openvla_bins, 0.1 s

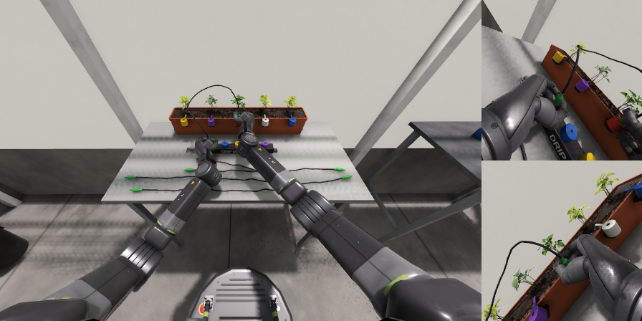R -24 -211 735, -65 -49 59, 76 -50 42, 0, tips 30 53 102, 20 43 106, 7 45 62, -10 44 55, -22 42 51. L -124 -94 721, 41 -50 77, 91 32 -28, 0, tips 20 -43 107, 19 -51 108, 7 -44 66, -10 -41 58, -22 -41 53. Base. Head 0 45. Camera 533, 0 -66 -75

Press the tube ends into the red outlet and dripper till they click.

128 128 128 128 128 128 0 128 128 128 128 128 128 128 128 128 128 128 128 128 128 128 128 128 128 128 128 128 1 128 127 127 129 129 127 128 128 128 128 128 128 128 128 128 128 128 128 128 128
